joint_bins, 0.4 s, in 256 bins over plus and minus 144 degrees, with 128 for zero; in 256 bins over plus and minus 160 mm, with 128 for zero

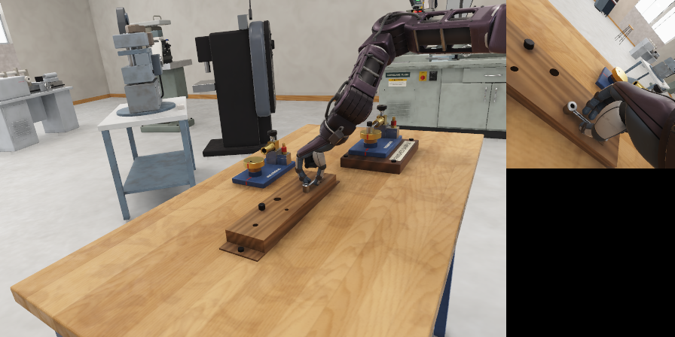R joints 97 49 -124 114 42 -69 109, 501 -217 46, -1 1 -100, 90 -44 -1, 12, tips 13 28 104, 20 52 105, 5 52 105, -9 34 54, -18 33 49. Torso joints 680. Camera 504 569 379, 16 -92 -35, -99 -13 -10

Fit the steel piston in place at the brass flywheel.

128 128 128 128 128 128 128 40 128 126 129 128 128 129 128 128 129 128 128 129 128 128 129 128
